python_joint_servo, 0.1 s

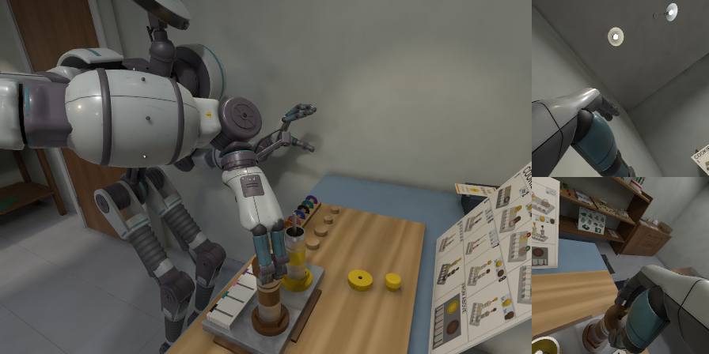R joints 138 61 -117 127 57 -91 115, 646 -318 188, 0 2 -100, 67 -74 -1, 44, tips 21 25 153, 34 89 155, 9 89 154. L joints -9 13 17 141 12 21 5, 477 313 249, 100 -1 -2, -2 9 -100, 119, tips 21 14 152, 30 -130 154, 6 -130 154. Torso joints 422. Base. Camera 876 -690 543, -47 79 -40, 87 49 -5
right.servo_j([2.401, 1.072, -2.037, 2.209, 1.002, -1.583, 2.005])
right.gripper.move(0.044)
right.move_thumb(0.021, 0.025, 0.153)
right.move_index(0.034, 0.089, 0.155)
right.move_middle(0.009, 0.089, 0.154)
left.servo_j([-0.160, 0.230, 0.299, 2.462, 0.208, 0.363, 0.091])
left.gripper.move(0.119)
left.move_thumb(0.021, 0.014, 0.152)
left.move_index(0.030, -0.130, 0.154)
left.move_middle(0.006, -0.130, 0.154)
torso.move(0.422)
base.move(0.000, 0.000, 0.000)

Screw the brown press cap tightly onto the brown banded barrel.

right.servo_j([2.393, 0.945, -2.036, 2.115, 1.187, -1.790, 2.403])
right.gripper.move(0.030)
right.move_thumb(0.022, 0.039, 0.150)
right.move_index(0.033, 0.083, 0.154)
right.move_middle(0.009, 0.082, 0.152)
left.servo_j([-0.158, 0.232, 0.300, 2.464, 0.209, 0.362, 0.092])
left.move_thumb(0.021, 0.013, 0.152)
torso.move(0.421)
